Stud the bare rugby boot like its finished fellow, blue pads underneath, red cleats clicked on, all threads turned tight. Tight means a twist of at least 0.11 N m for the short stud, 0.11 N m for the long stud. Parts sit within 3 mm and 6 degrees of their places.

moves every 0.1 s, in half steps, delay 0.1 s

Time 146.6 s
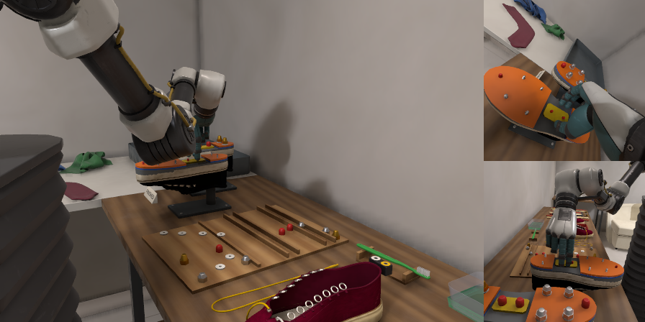C514 R467561531500600502457499590036t515521625i524572626m506573625r490540566l479539560e464530433

hold
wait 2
R499494497
R499490497
R499484497
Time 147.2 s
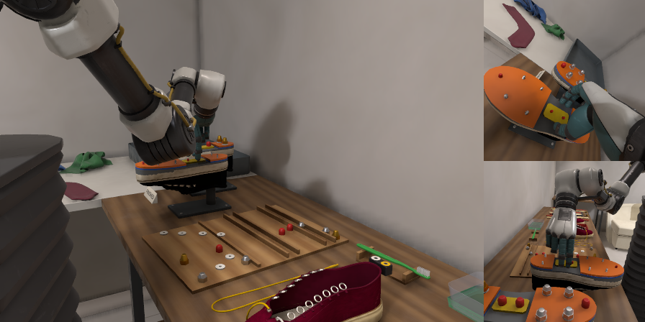C514 R467561531500600502457499590040t515519624i524574626m506574625r490540566l479539560e464530433

R496478499
R496474499
R499472497
R499476497
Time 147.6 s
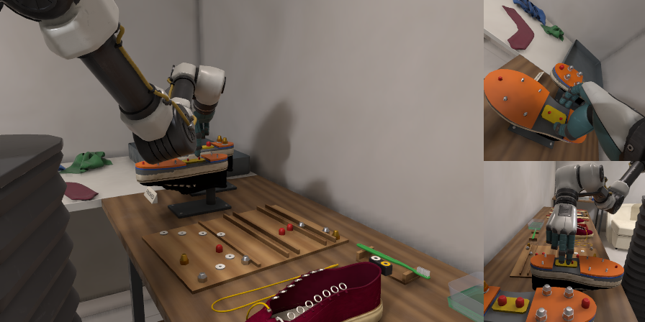C514 R467557531500600502457499590040t515519624i524574626m506574625r490540566l479539560e465529434

R499482497
R496488499
hold
hold
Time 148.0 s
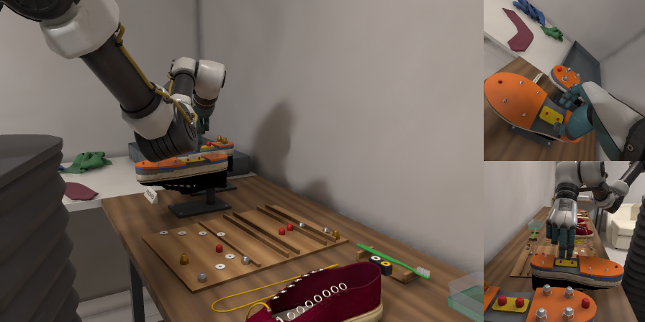C514 R467555531500600502457499590040t515519624i524574626m506574625r490540566l479539560e465529434

hold
R499496497
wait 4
Ri500501500
Rt500495501i499507501m499494497
Rt500485501i496517501m498481484
Rt500475500i495525499m499471466
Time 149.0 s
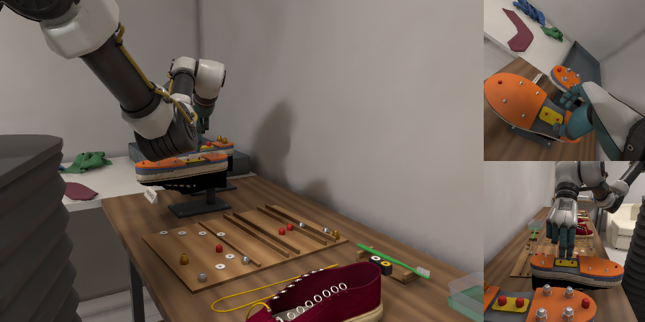C514 R467555531500600502457499590046t515514625i523582627m505566620r490540566l479539560e465529434

Rt500474498i494524497m501476459
Ri494515497m501489467
Ri496506498m501497486
Rm500499494
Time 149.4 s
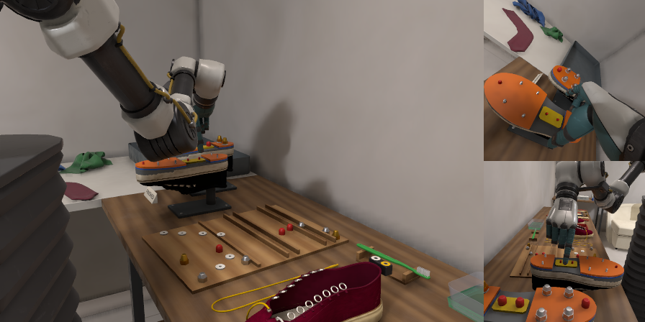C514 R467555531500600502457499590071t515489623i516606624m506543578r490540566l479539560e465529434

Rm500500497
hold
Rm500501498
hold
Rt500506501i500494501
R498484495t500516501i500482498
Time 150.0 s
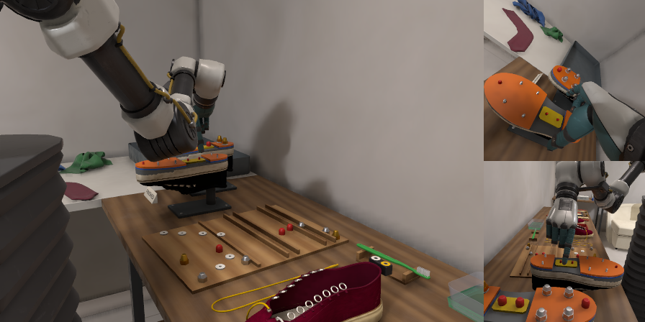C514 R467555531500600502457499590071t515488623i515605624m506543574r490540566l479539560e465529434

R498470493t500516499i500483497
R497468480502500501500t500513494i500485488
R495482462t500511488i501488485
R493504436501500503500t501510485i501489488
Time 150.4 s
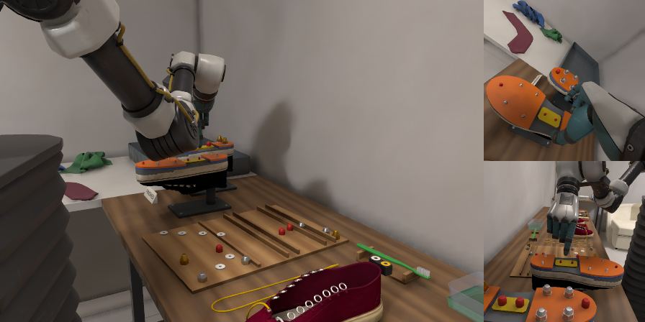C514 R467551529500600502457498590044t515505622i515585620m506544574r490540566l479539560e466529433

R492522416502498505500t501511488i501490494
R490536405t501511494i500495499
R486542403501500503500t500507497i501496498m500500499r500500499l500500499
R481550406501500503500t500501499i500498500m501500500r499500500l501500500
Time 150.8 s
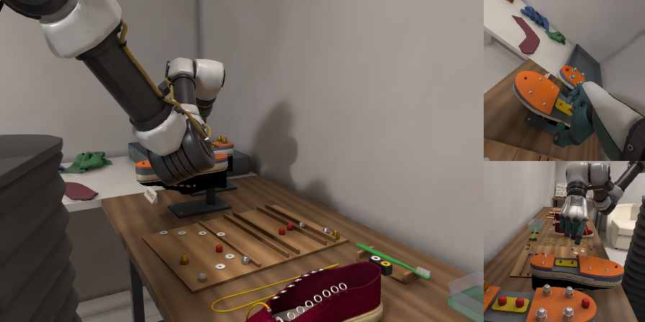C514 R465556512498600504457496590023t516520607i517572608m506544574r490540566l479539560e477538412

R478558409t500501499i500498500m500500501l501500500
R474568418497502501500m500500501l500500501
R468574429496504501500t500503500i500499500
R464582440496506499500t501508498i502492497m500500498r501500499l500500499
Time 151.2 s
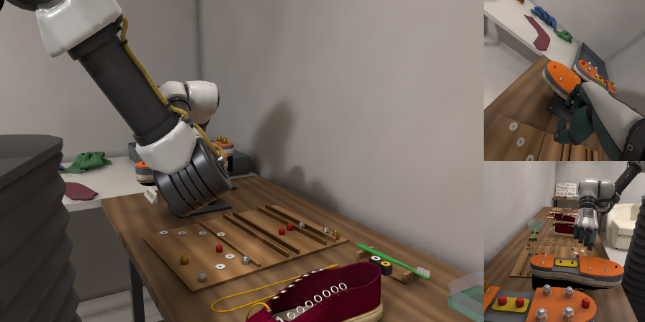C514 R461569494497600504458495591020t516522606i517570608m506543575r489540566l479539560e478543393

R462588448497508497500t501502500i500499500m500500499r501500500l501500500
R464588457495508496500
R470584466495506496500m500500501
R482568481
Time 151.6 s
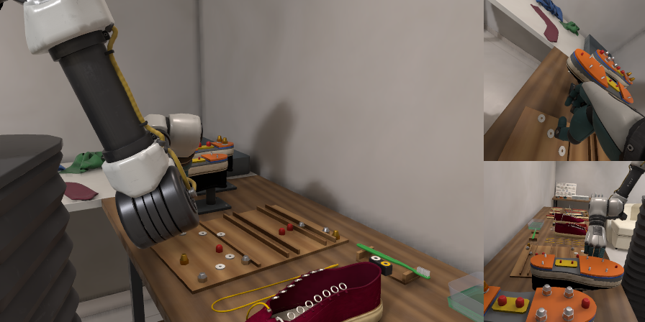C514 R454586484499600501462499593016t517525606i517568607m506543574r490540566l479539560e464550383

R491552490i500501500
R498528499
hold
hold
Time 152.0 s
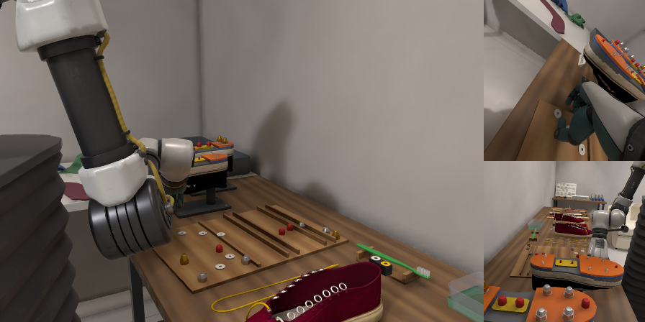C514 R453596482500600500463500593017t517525606i517569607m506543574r490540566l479539560e461551381

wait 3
R497498501
hold
R497498501
R497498501
hold
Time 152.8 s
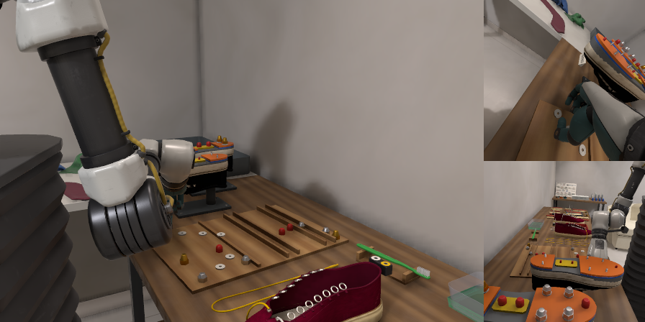C514 R452596483500600500463500593017t517525606i517570607m506543574r490540566l479539560e461551381

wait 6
R497508501
R497518501
R497522501
R498520499
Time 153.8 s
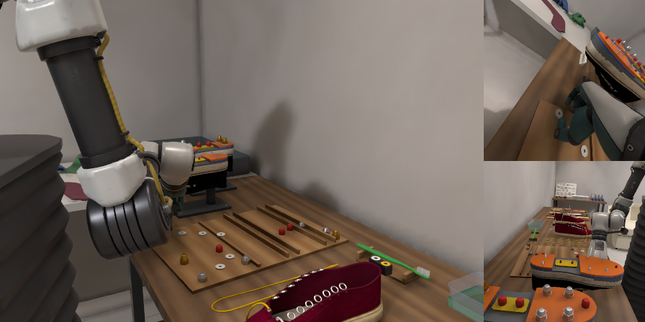C514 R452599483500600500463500593017t517525606i517570607m506543574r490540566l479539560e460551382

R498516499
R498512499
hold
R497502501
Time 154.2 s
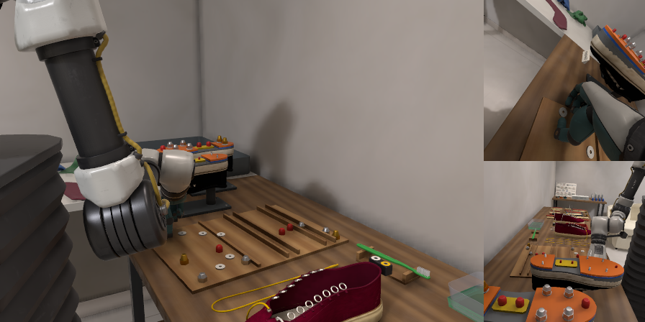C514 R452602483500600500463500593017t517525606i517570607m506543574r490540566l479539560e459551382

hold
hold
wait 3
R501500498
Rt499499500
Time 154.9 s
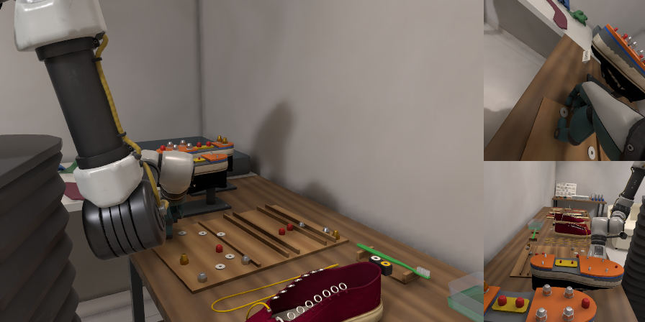C514 R452603483500600500463500593017t517525606i517570607m506543574r490540566l479539560e459551382

hold
hold
Rt500499501
hold
Rt501504501i501495500
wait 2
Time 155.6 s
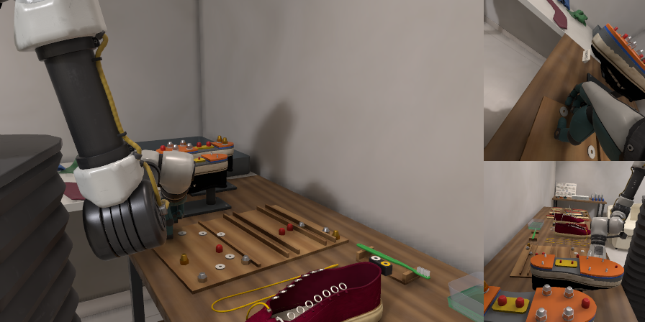C514 R452602483500600500463500593014t517527606i518567608m506543574r490540566l479539560e459551382

R498500499t500503500i500495500
Ri500495500
Rt499498500
Rt500496500i501495500
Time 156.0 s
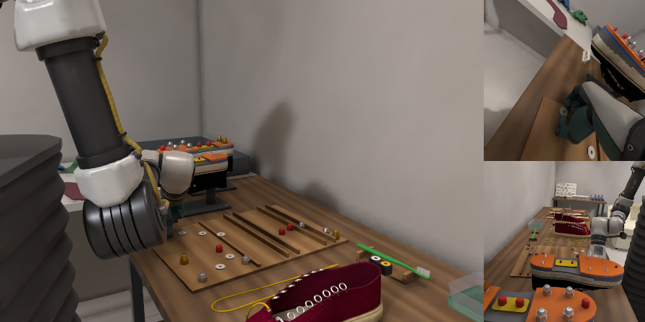C514 R452602483500600500463500593009t517529606i518562607m506543574r490540566l479539560e459551382

hold
Ri500496500
Ri500496501
Ri500496501
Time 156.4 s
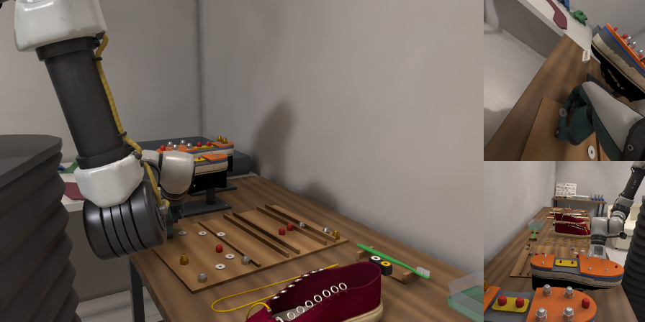C514 R452602483500600500463500593010t517526606i518558607m506543574r490540566l479539560e459551382

Ri501496500
Ri501495500
Rt500501500i500499500
Rt500504499i500498499m500500499r500500499l500500499
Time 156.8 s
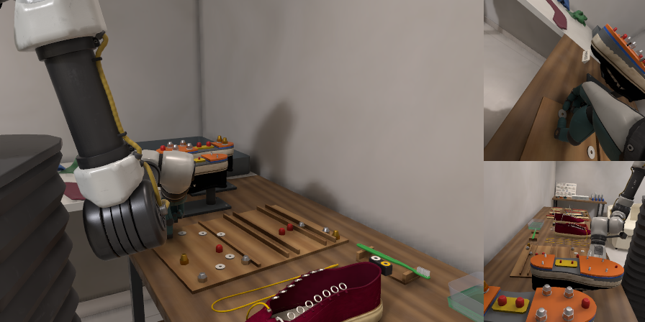C514 R452602483500600500463499593009t517525607i519555608m506543574r490540566l479539560e459551382

Rt500505498i500498498m500500497r500500497l500500497
R498500499
Rm500500497r500500497
R497496501m500500497r500500497l501500498
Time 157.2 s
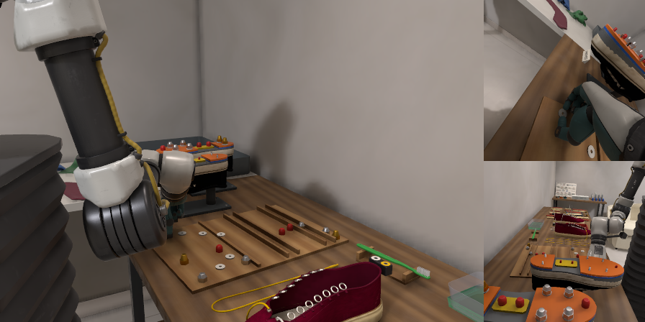C514 R452602483500600500463500593008t517527607i518557608m506544571r491540563l479539557e459551382

R497492501
R497488501i501495498m500500497r499500497l500500498
R497484501t500502499m500500497r499500497l500500498
R497476501
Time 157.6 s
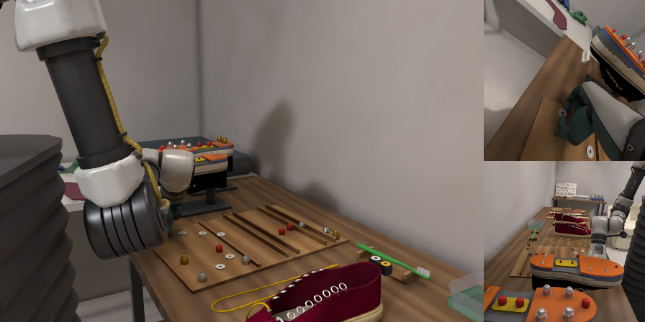C514 R452601483500600500463500593008t517528607i519557608m506544568r490540560l479539554e459551382

R497464501m500500497r500501498l500501498
R499444504500502500500
R498422510502504501500
R498406518504504501500
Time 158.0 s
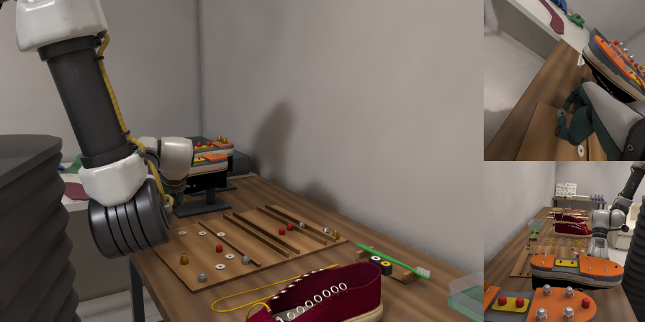C514 R452590484499600501464499593008t517528607i519557608m506544565r490541558l479540553e462550382

R496396524504504501500m500501500r500501499l500501499
R493396531504504501500
R489398541504506499500
R484408556
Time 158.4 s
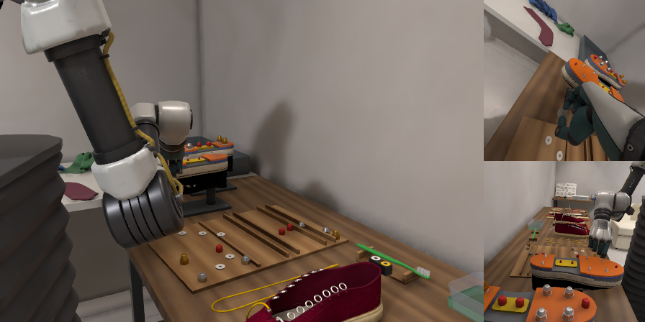C514 R452573489499600504467496594008t517528607i519557608m506544565r490542557l478541552e464549388

R477420570502504501500
R470436583
R467448592498502499500
R463462595494502498500
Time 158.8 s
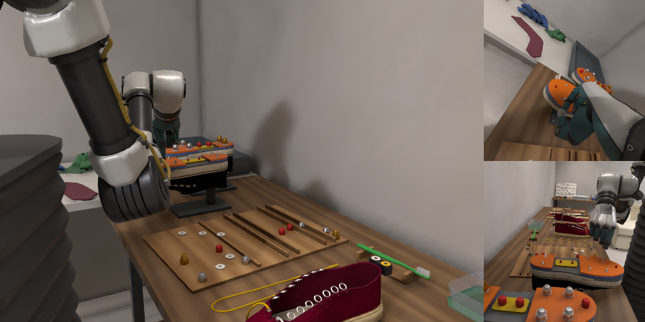C514 R447558504499600505469495595008t517528607i519557608m506545565r490542557l478541552e456548406

R461470595494502498500
R466482581
R473494563499500497500
R484512537
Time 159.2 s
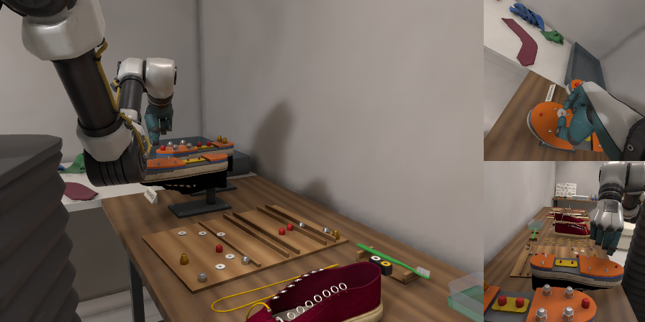C514 R440553522500600501470499595008t517528607i519557608m506545565r490542557l478541552e443540426

R492524516500502500500
R497526503
R498512499500500500500
hold
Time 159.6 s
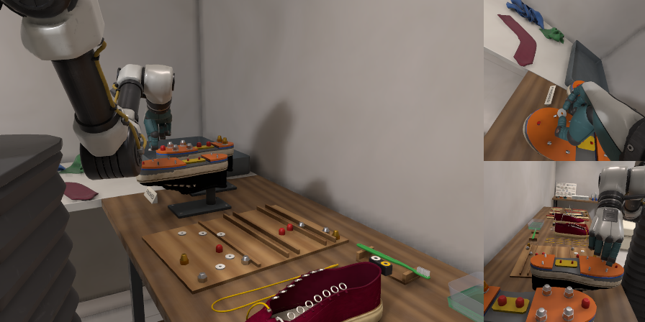C514 R439558526500600500471500596008t517528607i519557608m506545565r490542557l478541552e441538430

hold
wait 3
R498496495
hold
hold
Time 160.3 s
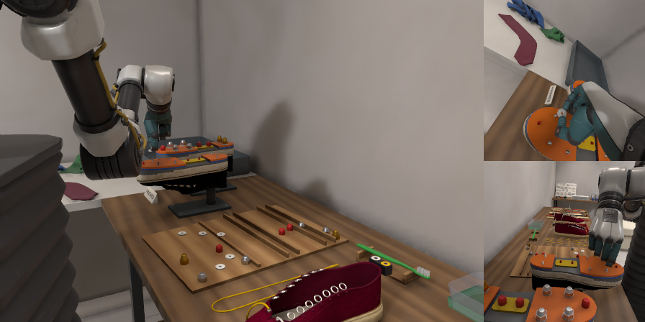C514 R439558525500600500470500595008t517528607i519557608m506545565r490542557l478541552e441538429

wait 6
R500504500
R500514500
R500520500
R498518499
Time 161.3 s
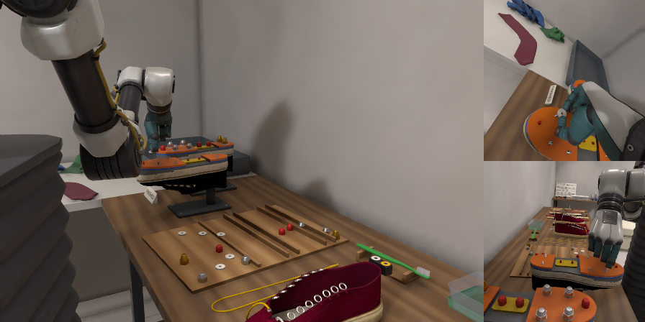C514 R439560526500600500470500595008t517528607i519557608m506545565r490542557l478541552e441538429

R498512499
R499508497
R499506497
R499504497
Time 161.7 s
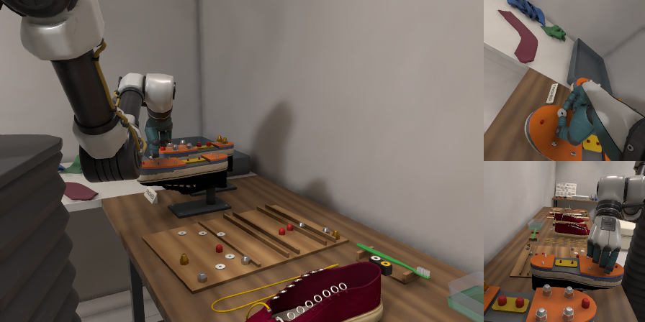C514 R439563526500600500470500595008t517528607i519557608m506545565r490542557l478541552e441538428

hold
hold
hold
R498500499
R498504499
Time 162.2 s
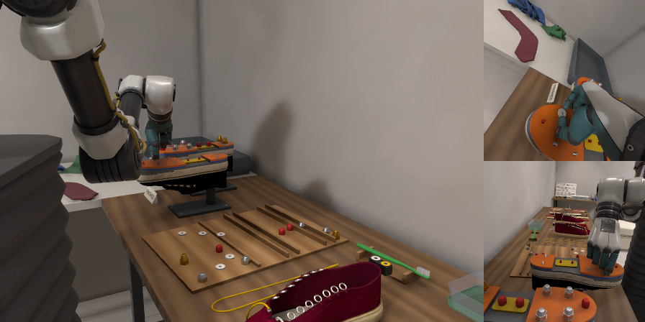C514 R439564526500600500470500595008t518528607i519557608m506545565r490542557l478541552e441539428

R499506497
R499504497
hold
hold
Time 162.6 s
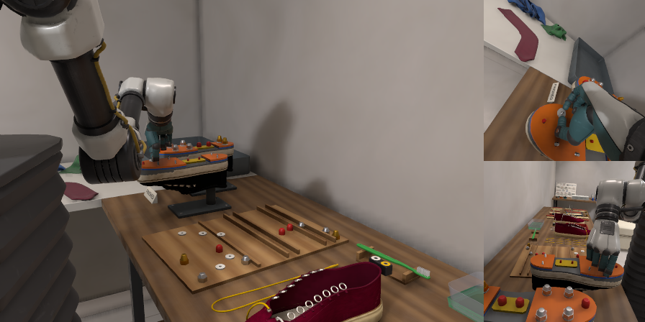C514 R439565526500600500470500595008t518528607i519556608m506545565r490542557l478541552e441539428

Ri500497498
Rt500500499i500499499
Rt500499500i500501500
Rt500496500i500503500
